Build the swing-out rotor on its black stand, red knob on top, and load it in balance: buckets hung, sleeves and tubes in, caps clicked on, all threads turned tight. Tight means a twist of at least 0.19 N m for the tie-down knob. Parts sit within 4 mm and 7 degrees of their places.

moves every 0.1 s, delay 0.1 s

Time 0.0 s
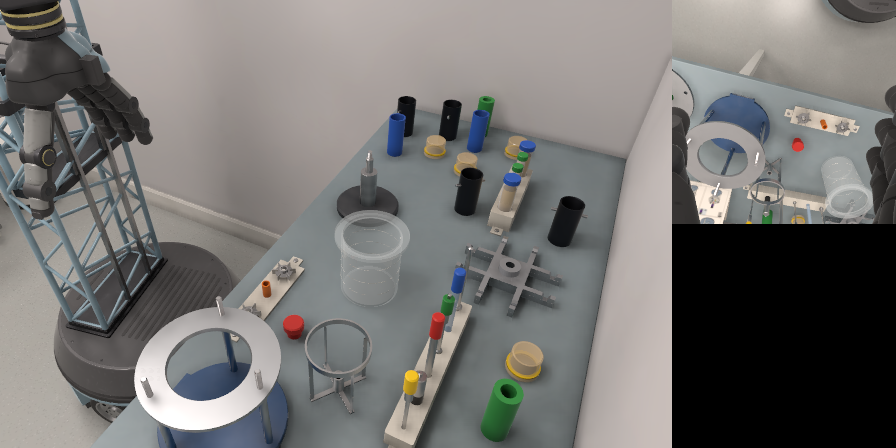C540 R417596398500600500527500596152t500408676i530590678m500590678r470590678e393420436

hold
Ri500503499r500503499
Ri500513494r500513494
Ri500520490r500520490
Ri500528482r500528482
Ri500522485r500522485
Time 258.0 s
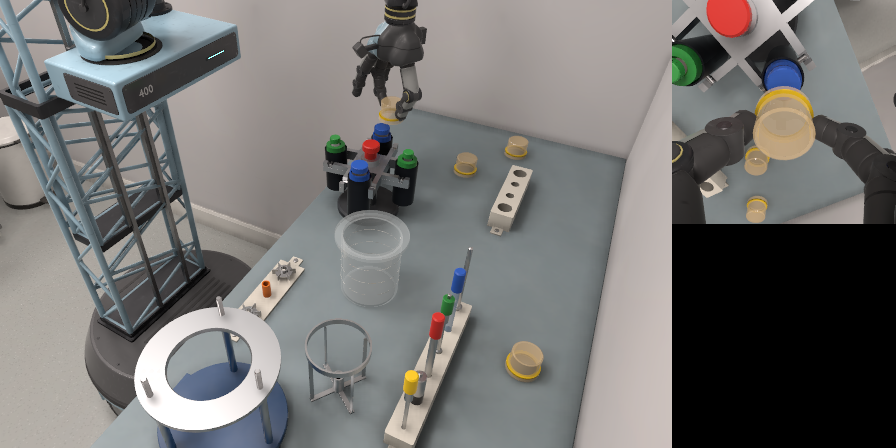C540 R533630504500600501451499587040t500467675i530596676m500531677r470594676e458472497

hold
hold
hold
hold
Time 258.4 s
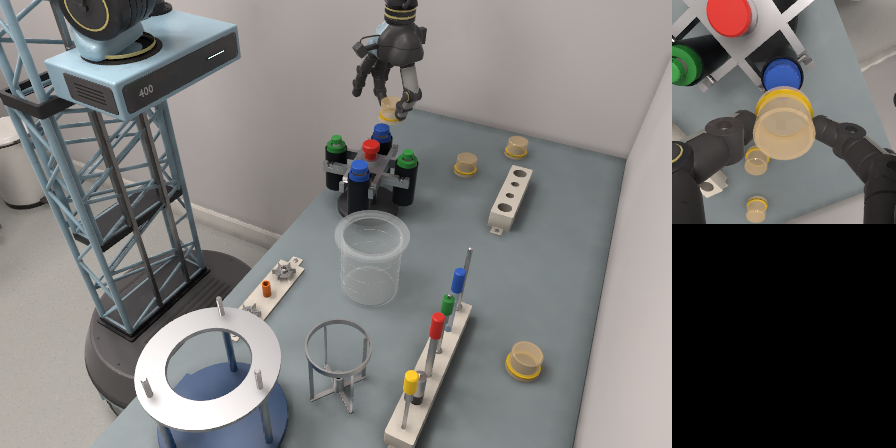C540 R533630504500600501451499587040t500467675i530596676m500531677r470594676e458472497

hold
hold
hold
hold
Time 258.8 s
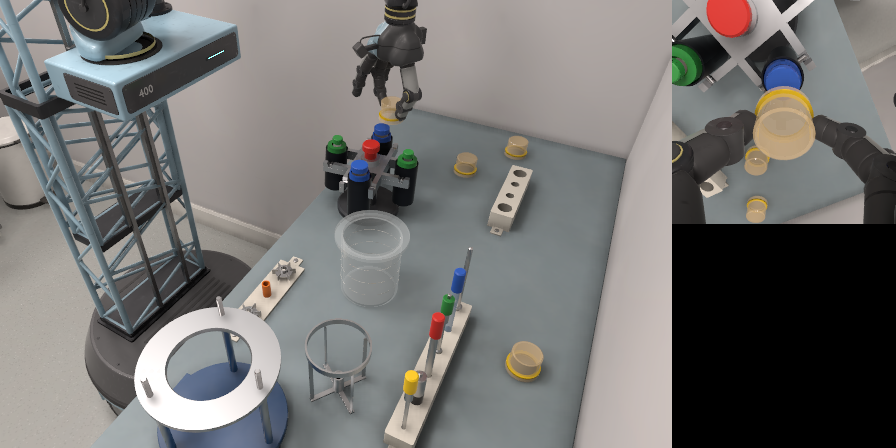C540 R533630504500600501451499587040t500467675i530596676m500531677r470594676e458472497

hold
hold
hold
hold
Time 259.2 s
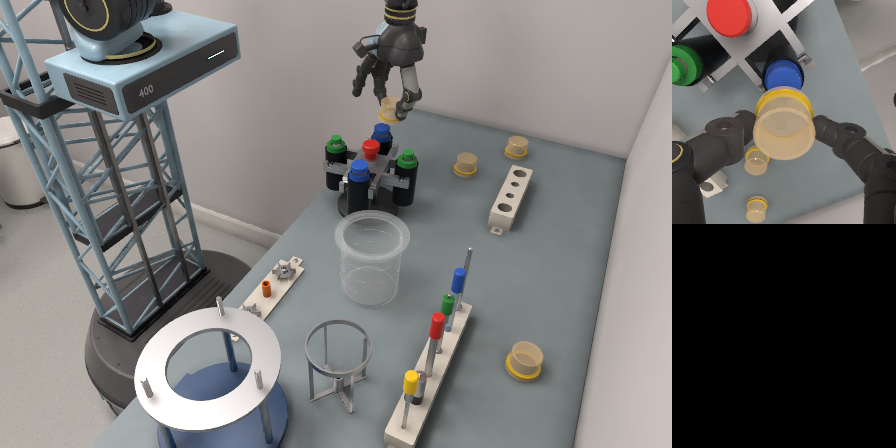C540 R533630504500600501451499587040t500467675i530596676m500531677r470594676e458472497

hold
hold
hold
hold
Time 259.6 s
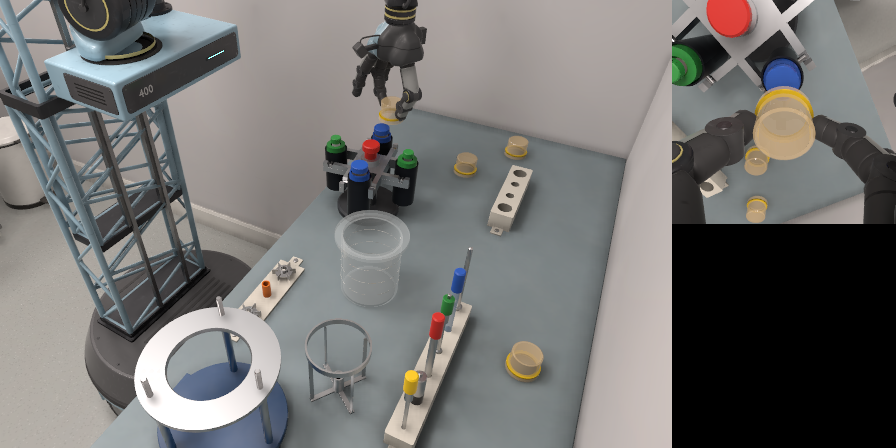C540 R533630504500600501451499587040t500467675i530596676m500531677r470594676e458472497

hold
R493502495500500501500t500529489i500499500m500456480
R487505490499500502500t500530489m500454479
R487510490
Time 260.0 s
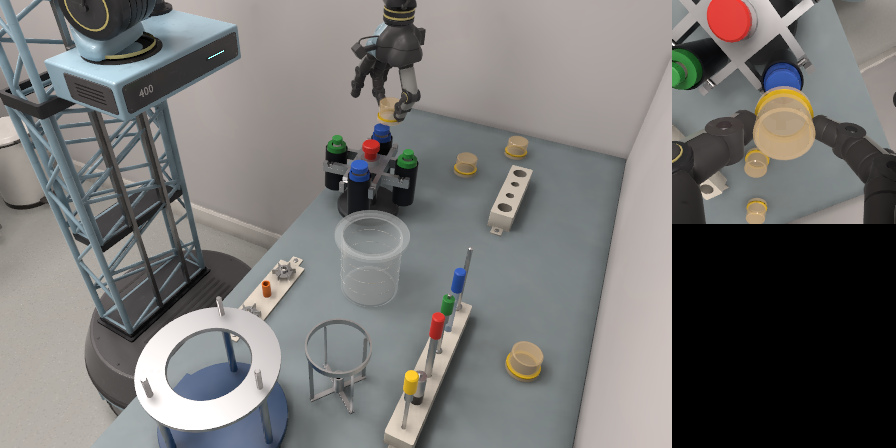C540 R531631503499600500451499587040t500467675i530595676m500531677r470594676e458472497

R491515494
R496517497
R499516499
R501510502
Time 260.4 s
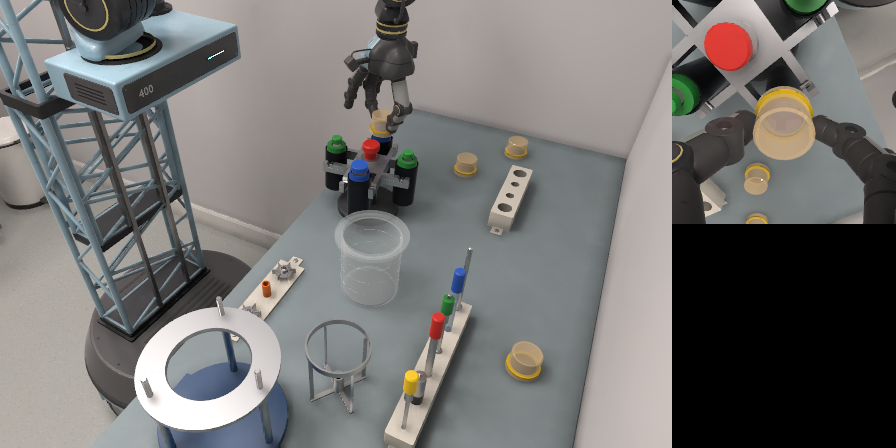C540 R528637501498600500451499587040t500467675i530595676m500531677r470594676e460474495

R501504504
R501499504
hold
hold
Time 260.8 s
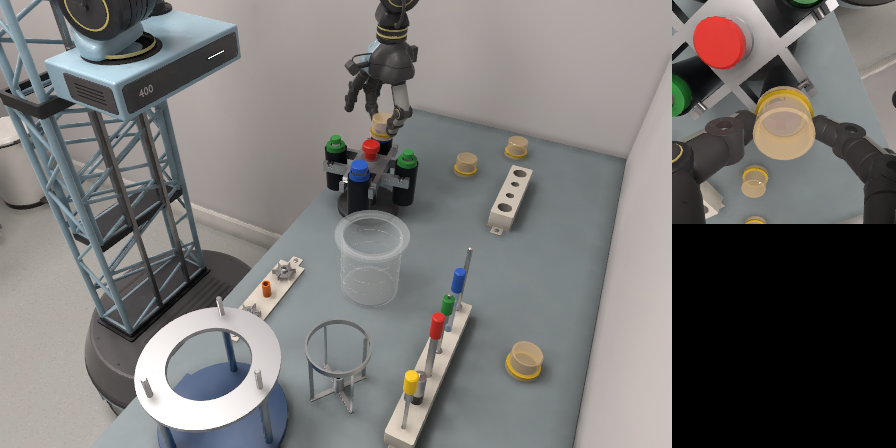C540 R528639502498600500451499587040t500467675i530595676m500531677r470594676e462475496

hold
R500500499
R499500499
hold
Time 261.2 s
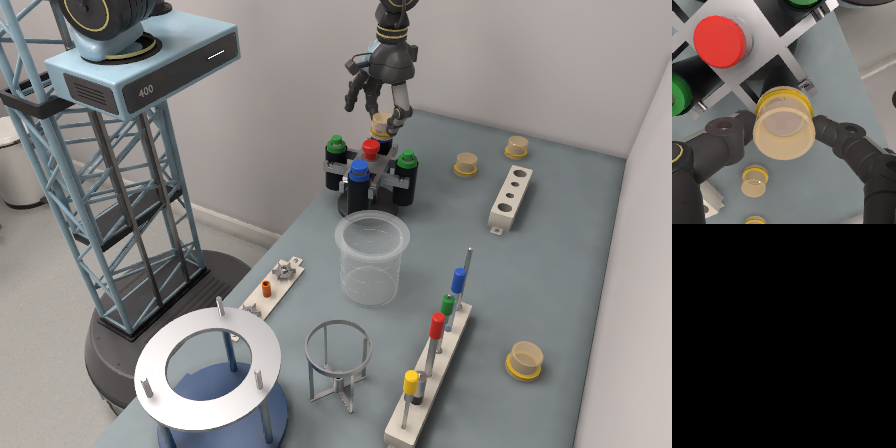C540 R528639502498600500451499587040t500467675i530595676m500531677r470594676e462475496

R499500499
hold
R500500498
R499500498
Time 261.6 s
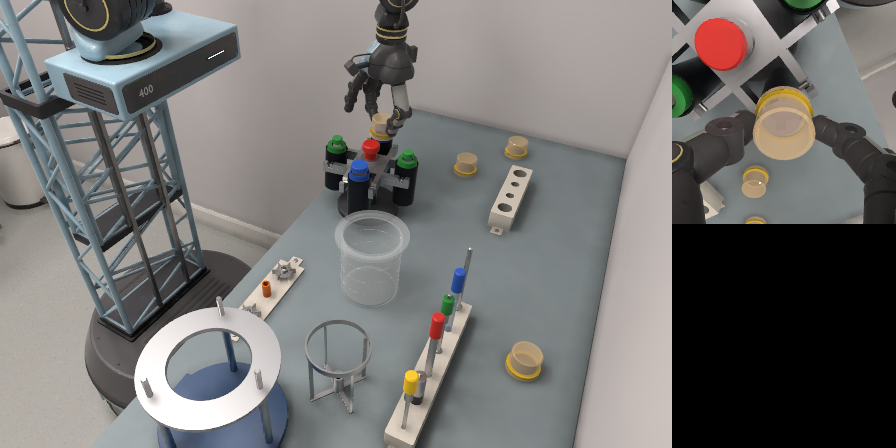C540 R528639501498600500451499587040t500467675i530595676m500531677r470594676e462475495

R499501498
R499501498
hold
hold
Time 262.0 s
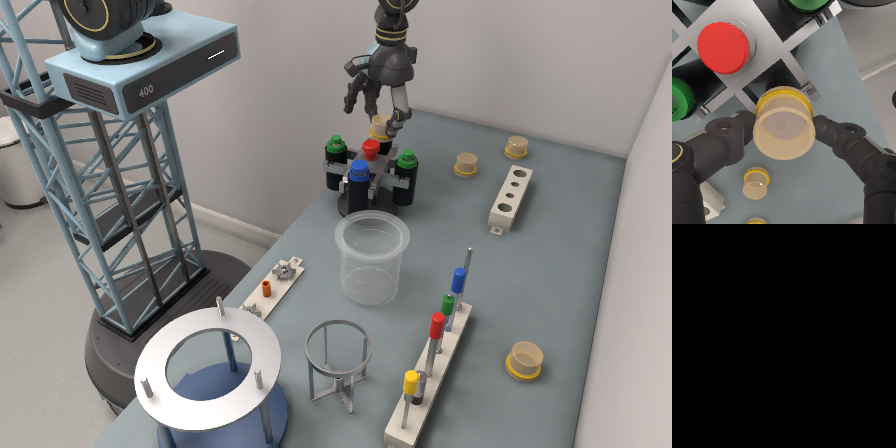C540 R528639501498600500451499587040t500467675i530595676m500531677r470594676e462475495

hold
hold
R500501500i500499500m500454478
hold
